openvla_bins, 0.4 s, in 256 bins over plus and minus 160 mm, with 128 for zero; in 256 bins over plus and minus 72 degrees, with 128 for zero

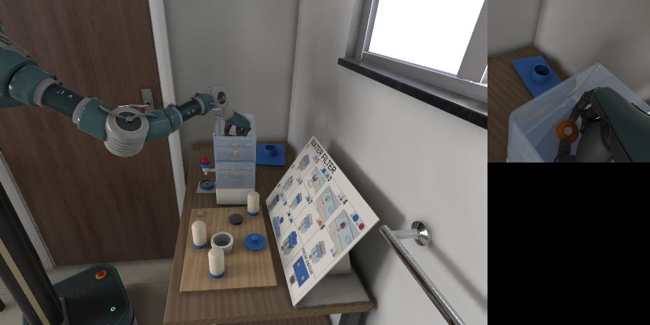R -28 -94 1074, -9 76 65, 91 -19 36, 17, tips 18 24 107, 18 67 108, 6 45 65, -10 41 57, -22 41 53. Base. Camera 628, 0 -87 -49

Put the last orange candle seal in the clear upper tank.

128 131 129 128 128 128 3 128 128 128 128 128 128 128 128 128 128 128 128 128 128 128 128 128 128
